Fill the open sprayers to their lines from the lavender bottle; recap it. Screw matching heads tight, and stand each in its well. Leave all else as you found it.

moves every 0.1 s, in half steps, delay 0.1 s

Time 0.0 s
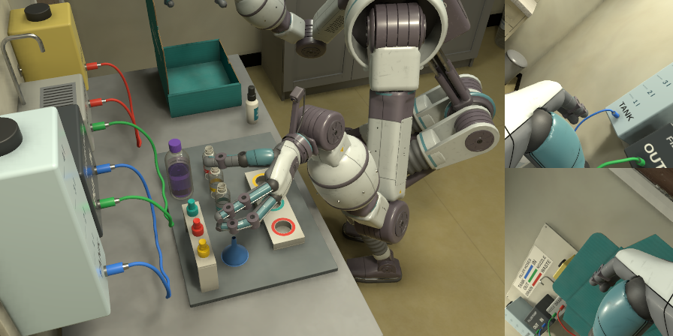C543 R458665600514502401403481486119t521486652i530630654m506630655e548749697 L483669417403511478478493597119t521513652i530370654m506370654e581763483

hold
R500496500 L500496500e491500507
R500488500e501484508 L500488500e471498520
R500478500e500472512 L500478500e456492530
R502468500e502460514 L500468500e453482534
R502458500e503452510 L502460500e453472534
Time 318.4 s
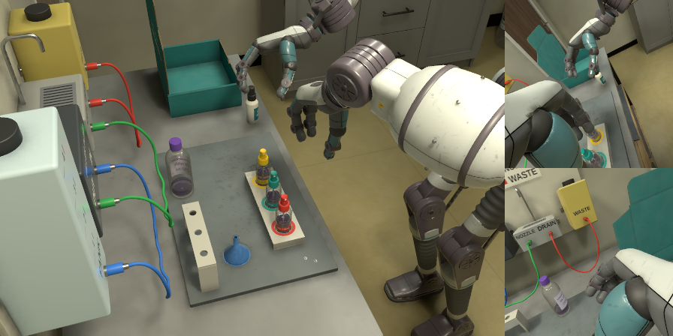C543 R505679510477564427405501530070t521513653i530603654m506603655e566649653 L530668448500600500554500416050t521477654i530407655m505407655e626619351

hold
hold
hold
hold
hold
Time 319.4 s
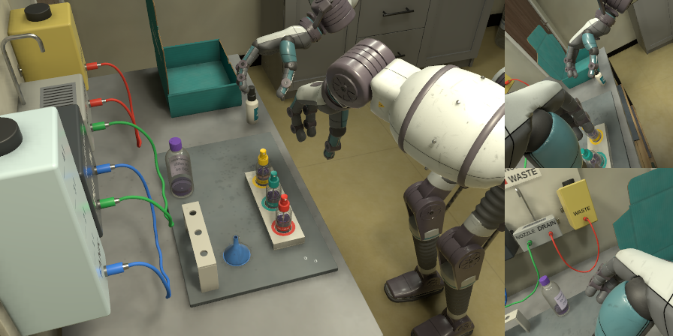C543 R505679510477564427405501530070t521513653i530603654m506603655e566649653 L530668448500600500554500416050t521477654i530407655m505407655e626619351

hold
hold
hold
hold
hold
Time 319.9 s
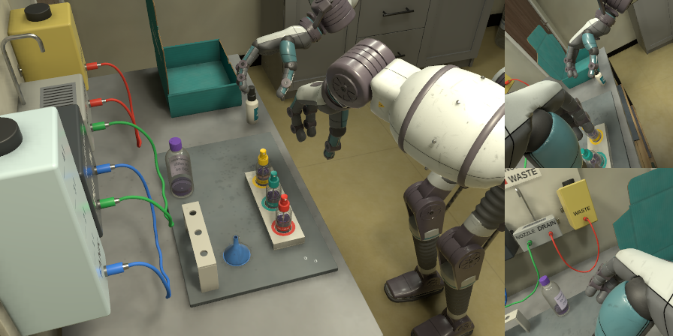C543 R505679510477564427405501530070t521513653i530603654m506603655e566649653 L530668448500600500554500416050t521477654i530407655m505407655e626619351

hold
hold
hold
hold
hold
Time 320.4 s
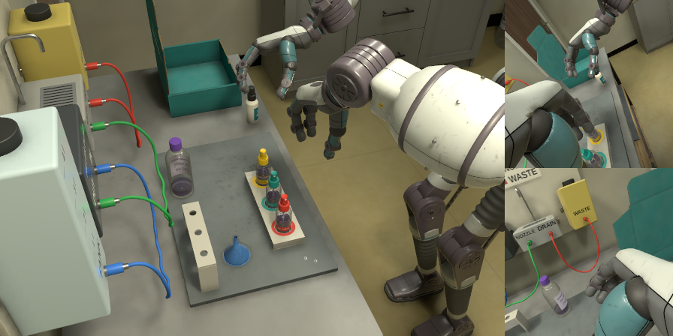C543 R505679510477564427405501530070t521513653i530603654m506603655e566649653 L530668448500600500554500416050t521477654i530407655m505407655e626619351

done
